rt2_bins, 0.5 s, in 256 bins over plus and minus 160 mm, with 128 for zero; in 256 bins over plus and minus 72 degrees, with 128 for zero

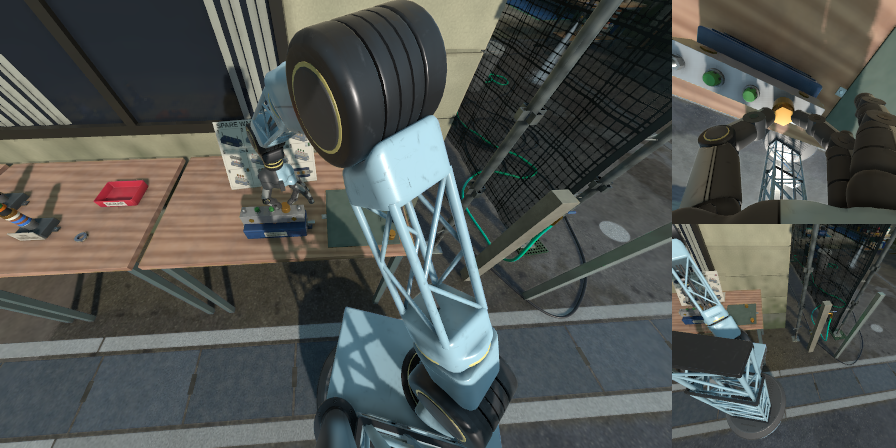R 498 534 987, -1 0 -100, 62 -78 -1, 21, tips 0 -24 175, 30 100 175, 0 20 177, -30 95 176. Base. Camera 10 220 1626, 56 13 -82, 23 -97 0

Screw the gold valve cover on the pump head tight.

0 127 128 128 128 128 83 217 128 116 132 128 128 128 128 147 135 128 128 128 128 128 128
